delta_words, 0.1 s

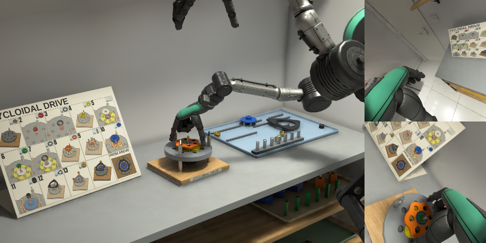R 16 670 1702, -1 100 0, -93 -1 36, 66, tips 15 -8 124, 15 102 125, 6 43 72, -10 41 63, -22 41 56. L 52 207 1199, 0 100 -1, 100 0 3, 96, tips 15 12 123, 21 -106 124, 4 -106 125, -13 -107 122, -28 -104 102. Base. Camera 1572, 0 34 94, 100 0 0

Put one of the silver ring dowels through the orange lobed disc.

R up 4 close 1t500499500i500499500m500500502r500500502l500500502 B500500500
